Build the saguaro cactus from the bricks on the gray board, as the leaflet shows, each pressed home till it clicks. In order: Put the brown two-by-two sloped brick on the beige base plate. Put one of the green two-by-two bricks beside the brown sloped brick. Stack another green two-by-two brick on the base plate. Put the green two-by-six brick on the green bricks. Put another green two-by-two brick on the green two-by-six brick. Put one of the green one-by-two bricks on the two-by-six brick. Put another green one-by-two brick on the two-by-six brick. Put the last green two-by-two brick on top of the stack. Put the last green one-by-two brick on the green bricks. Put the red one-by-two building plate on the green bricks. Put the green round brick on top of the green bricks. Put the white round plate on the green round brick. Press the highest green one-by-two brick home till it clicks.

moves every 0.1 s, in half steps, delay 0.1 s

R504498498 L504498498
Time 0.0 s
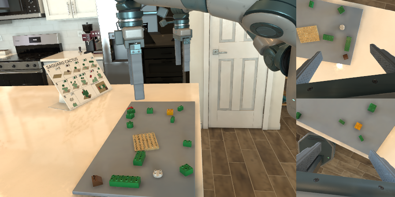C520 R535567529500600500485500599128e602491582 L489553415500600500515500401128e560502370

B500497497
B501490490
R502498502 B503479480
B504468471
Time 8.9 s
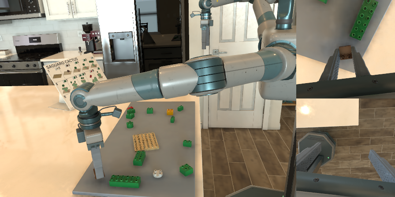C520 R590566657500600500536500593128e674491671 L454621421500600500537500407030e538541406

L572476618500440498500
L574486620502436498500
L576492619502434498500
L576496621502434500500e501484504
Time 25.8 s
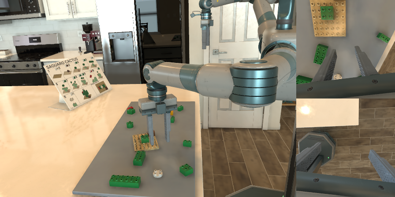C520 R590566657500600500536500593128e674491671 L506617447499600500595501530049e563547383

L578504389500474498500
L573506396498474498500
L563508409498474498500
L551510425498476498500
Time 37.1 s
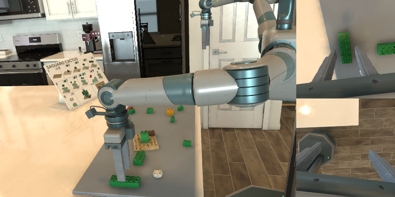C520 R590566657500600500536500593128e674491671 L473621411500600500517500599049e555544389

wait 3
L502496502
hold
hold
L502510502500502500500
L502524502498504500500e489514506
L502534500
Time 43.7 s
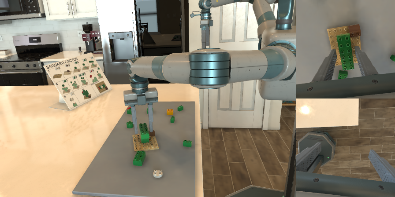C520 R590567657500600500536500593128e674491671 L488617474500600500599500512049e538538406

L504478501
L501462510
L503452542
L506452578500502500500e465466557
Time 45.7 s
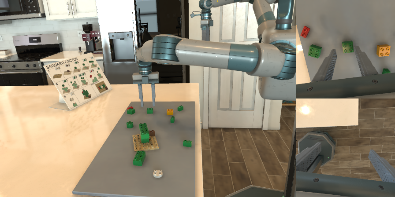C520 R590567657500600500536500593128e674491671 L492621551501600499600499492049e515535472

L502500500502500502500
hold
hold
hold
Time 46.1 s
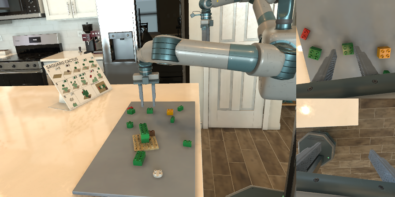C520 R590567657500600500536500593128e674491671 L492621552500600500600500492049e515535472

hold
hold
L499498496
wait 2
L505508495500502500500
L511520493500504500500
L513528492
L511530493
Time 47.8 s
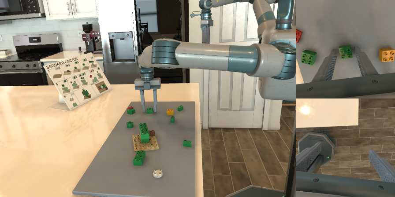C520 R590567657500600500536500593128e674491671 L494628551500600500599500490049e515538471

L502498498500500500460
hold
L501496496
L501482490
L499466478
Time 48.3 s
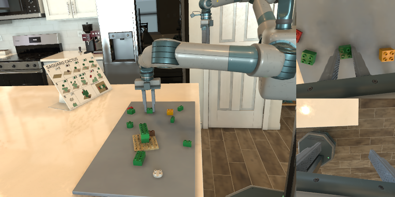C520 R590567657500600500536500593128e674491671 L494627550500600500599500490030e515538470

L498452450500498500500
L495444416500496500500
L494442388500494500500
L491446370500490498500
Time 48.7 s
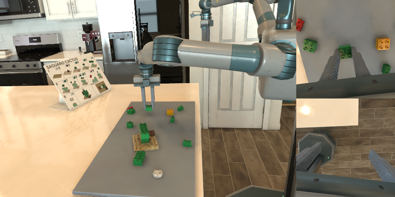C520 R590567657500600500536500593128e674491671 L493619540500600500600500492030e516534459

L492450362500488498500e531478379
L492456358500488498500e535482383
L492460358498488500500e541486382
L492462358498488500500e546492385
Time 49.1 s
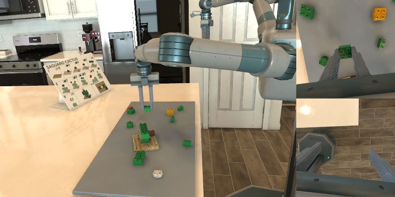C520 R590567657500600500536500593128e674491671 L491612517500600501600500498030e522530438

L492466356498488500500e548498391
L490470356500488498500
L490476358500488498500
L491482366498488498500
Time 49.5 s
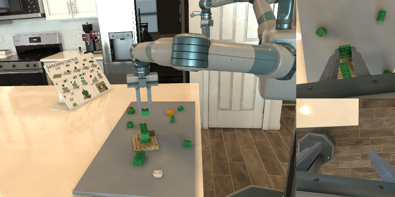C520 R590567657500600500536500593128e674491671 L489607494500600501600500505030e531531419

L493488382498488500500
L495496402498490500500
L497506432498492500500
L500512456
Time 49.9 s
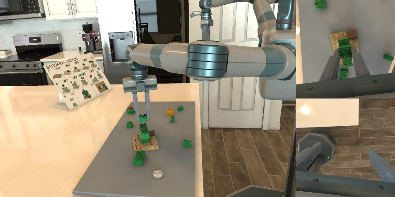C520 R590566657500600500536500593128e674491671 L488606476500600501599499511030e538534408

L501510478
hold
hold
hold
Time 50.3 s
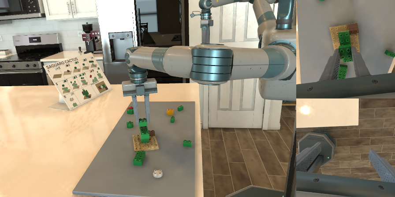C520 R590566657500600500536500593128e674491671 L488607474501600500599499512030e539535406

hold
hold
hold
L502498502
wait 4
L504506499e498498502
L504514499e498500502
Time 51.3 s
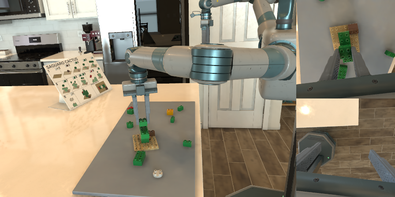C520 R590567657500600500536500593128e674491671 L488607474501600500599499512030e539535406

L504518499e498500502
L504518499
L502514500
L502512500
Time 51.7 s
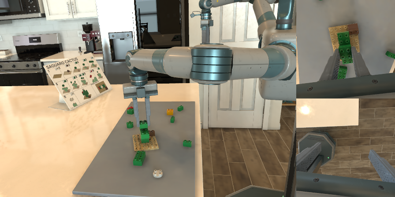C520 R590567657500600500536500593128e674491671 L488610474501600500599499512030e539536406

L502510500
L502510500
L502514500
L502518500
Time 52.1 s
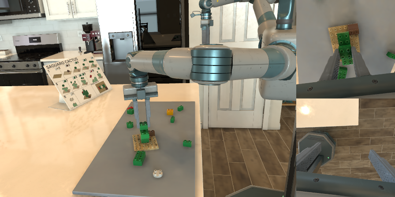C520 R590566657500600500536500593128e674491671 L488611474500600500599500512030e539536406

hold
hold
hold
L502506500
L502500500500500500519
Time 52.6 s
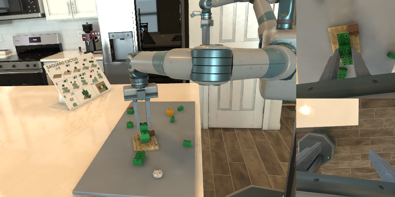C520 R590567657500600500536500593128e674491671 L488612474500600500599500512030e539536407

hold
hold
L504494499
L504490499
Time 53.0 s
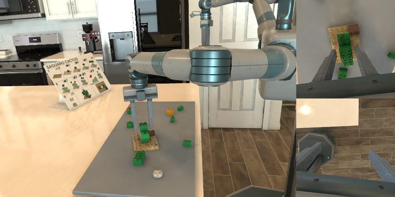C520 R590567657500600500536500593128e674491671 L488613474500600500599500512049e539536406

L504474499
L506456499
L520436495500504500500
L543432488500510500500
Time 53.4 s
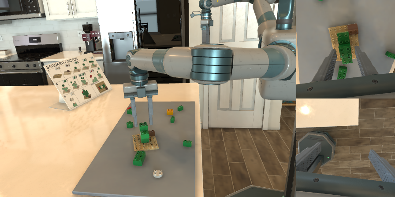C520 R590567657500600500536500593128e674491671 L489607474500600500599500512049e540535406

L576460480500520500500
L605500472500530500500e549516443
L623536468500536500500e556530436
L627556468500540500500
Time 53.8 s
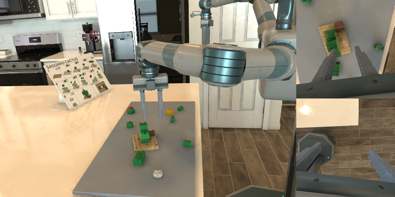C520 R590566657500600500536500593128e674491671 L503604470499600500600501497049e547536397

L623562468502540498500
L615564471500540498500
L600558475500538498500
L582552479500534498500
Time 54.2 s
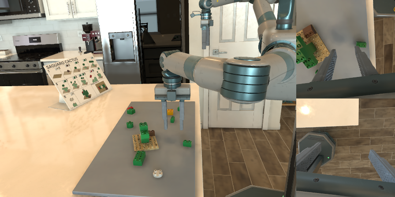C520 R590566657500600500536500593128e674491671 L522615465499600500597501475049e557544388

L559540486500526498500
L539528491500518498500
L520516495
hold
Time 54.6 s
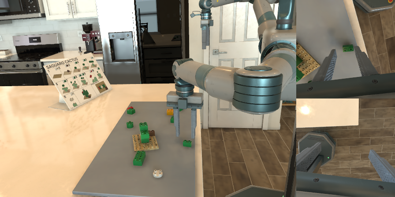C520 R590566657500600500536500593128e674491671 L529620463500600500593500463049e561548385

hold
hold
hold
L504508498502500500500
L505520495502502500500
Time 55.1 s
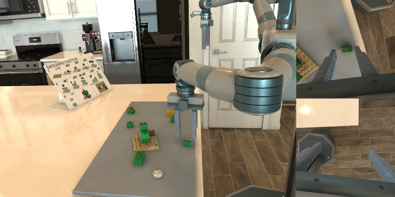C520 R590566657500600500536500593128e674491671 L530621463500600500593500463049e561548384

L507530495
L506532497
L504526499
L504520499
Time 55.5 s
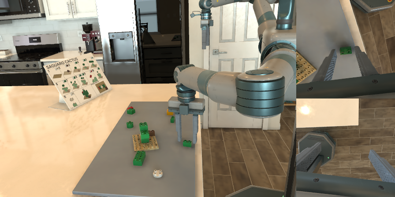C520 R590566657500600500536500593128e674491671 L530626463501600501592500462049e561550384

L502512500
L502508500
hold
L502502500500500500460
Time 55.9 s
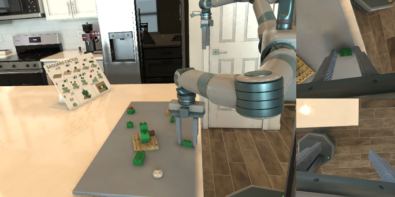C520 R590566657500600500536500593128e674491671 L530628463500600501592500462049e561550384

L502500500500500500460
L502498500500500500463
hold
L500494500
L494482499
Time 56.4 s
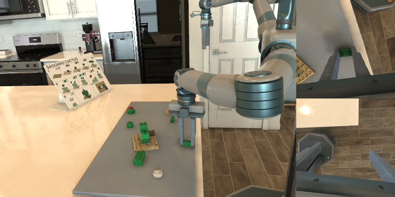C520 R590566657500600500536500593128e674491671 L530628463501600501592500462030e561550384

L480466501e493482505
L452446502500494500500
L422432504500486500500
L396426503498472500500
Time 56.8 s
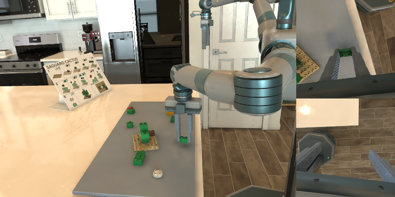C520 R590566657500600500536500593128e674491671 L524621463501600501593500464030e559547386

L379426503498460500500
L375432504498452502500e448454549
L378438506500450502500
L390452504500450502500
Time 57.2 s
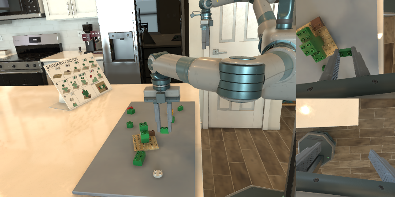C520 R590567657500600500536500593128e674491671 L504610464501600500599499488030e551540393

L405468502500454502500
L434490500498464502500
L458504501498476502500
L480508501
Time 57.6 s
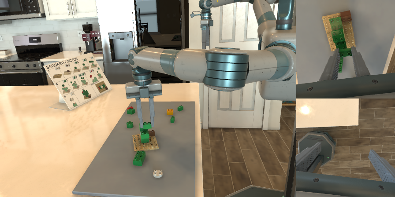C520 R590567657500600500536500593128e674491671 L490607464501600500599499510030e545537399

hold
hold
hold
hold
L500506502
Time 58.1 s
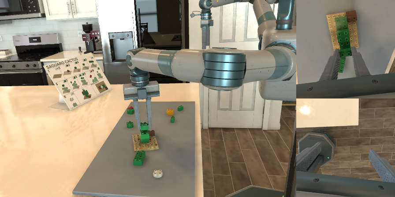C520 R590566657500600500536500593128e674491671 L489608464500600500599500512030e545537400

L500514502
L500518502
L502518500
L502514500
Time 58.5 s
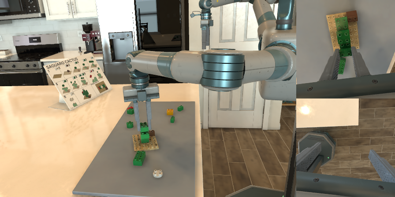C520 R590567657500600500536500593128e674491671 L489610464501600500599499512030e544538400

L504510499
hold
L502502500
hold
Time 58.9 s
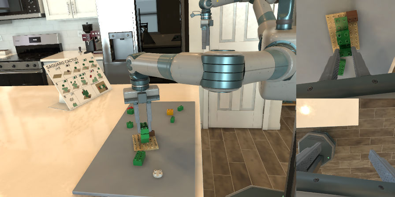C520 R590566657500600500536500593128e674491671 L489611464500600500599500512030e544539400

hold
L502506500
L502510502
L502512502
L502512502
L502510502
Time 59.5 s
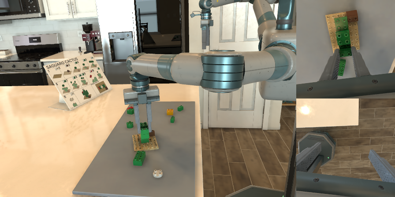C520 R590566657500600500536500593128e674491671 L489612464500600500599500512030e544539400

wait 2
L502504500
L502500500
hold
L502500500502500500519
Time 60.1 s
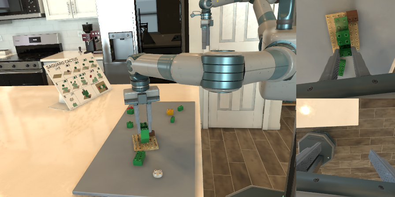C520 R590567657500600500536500593128e674491671 L489612464500600500599500512030e544539400

hold
hold
hold
L502494500
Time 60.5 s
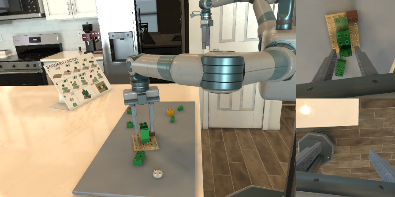C520 R590566657500600500536500593128e674491671 L489613465500600501599499512049e544539400

L502476500
L505456505500498500500e499478506
L518440530500490500500
L536440560498480500500
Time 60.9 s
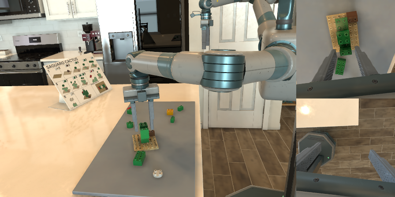C520 R590566657500600500536500593128e674491671 L489607466500600501599499514049e544537400

L554462592498462500500
L565490615498444500500
L570516624500432500500e454472564
L573532628502428500500e449472577
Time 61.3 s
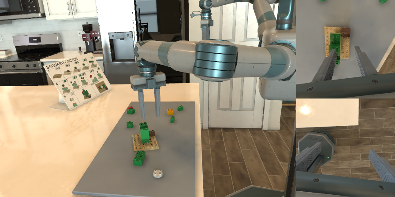C520 R590566657500600500536500593128e674491671 L499604482500600500592500540049e539532408

L573540626502426500500
L572546624502424498500
L570548620502424498500
L567550614502424500500e447494604
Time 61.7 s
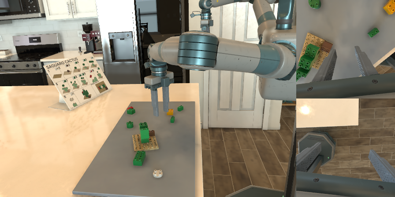C520 R590567657500600500536500593128e674491671 L510611503500600500567500574049e530528422

L559546599502428500500e456494594
L549542580502434500500e464496583
L536534558502450500500
L523524537502466500500
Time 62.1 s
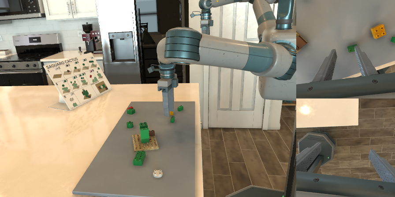C520 R590567657500600500536500593128e674491671 L518618518500600500535500594049e524527436

L512514519
hold
hold
hold
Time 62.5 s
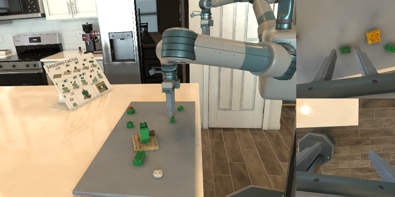C520 R590567657500600500536500593128e674491671 L520620520500600500528500596049e523528439

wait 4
L500500498
hold
hold
L502498498
hold
hold
L505508495
L509520493
L511530493500502500500
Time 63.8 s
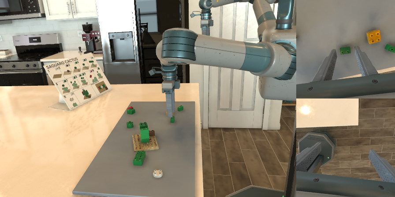C520 R590567657500600500536500593128e674491671 L520622520500600500528500596049e523528439

L509532493
L505528495
L504522498
L502514498
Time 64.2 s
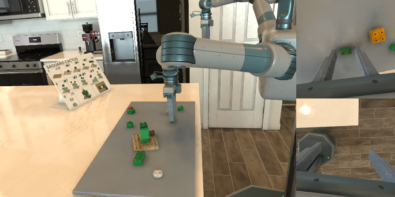C520 R590567657500600500536500593128e674491671 L521627519500600500529500596049e522531439

L502508498
L502504498
L502502498500500500460
L502500498500500500460
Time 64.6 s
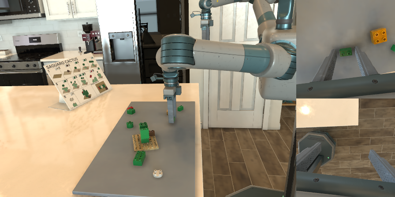C520 R590567657500600500536500593128e674491671 L521628519500600500529500596037e522532439

L502498500500500500463
hold
L502496498
L497482494
L492464487500502500500
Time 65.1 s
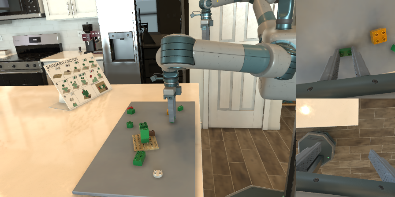C520 R590567657500600500536500593128e674491671 L521627519500600500529500596030e522532439

L474446469500510500500
L453434448500524500500e528474448
L432430428500546500500
L421432415500568500500
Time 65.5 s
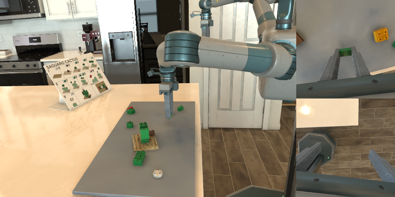C520 R590567657500600500536500593128e674491671 L514618513500600500540500592030e526528431

L413438406498582500500
L411444403498590500500
L413454404498592500500
L416462408500592502500e525510456
